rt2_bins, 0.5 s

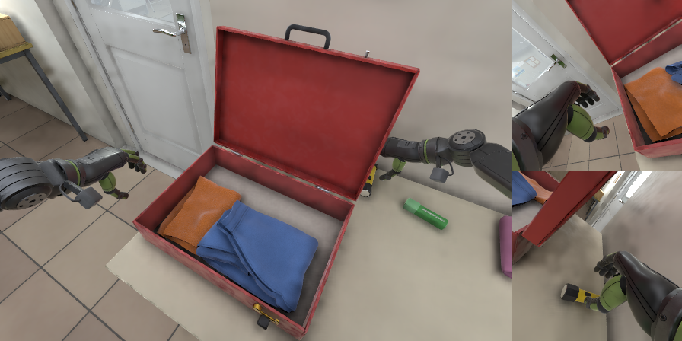R 587 -340 79, 16 20 -97, 61 75 26, 56, tips 15 11 124, 21 82 125, 4 82 125, -13 83 121, -27 85 109. L 477 295 156, 24 -9 -97, -90 34 -26, 56, tips 15 -12 124, 21 -82 125, 4 -82 125, -12 -83 121, -28 -85 109. Base. Head 0 48. Camera 101 0 613, 67 0 -74, 0 -100 0

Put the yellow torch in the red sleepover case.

0 127 121 127 128 128 123 106 128 128 128 128 128 128 128 128 128 128 128 128 128 128 128 128 128 128 128 128 128 107 128 128 128 128 128 128 128 128 128 128 128 128 128 128 128 128 128 128 128 128
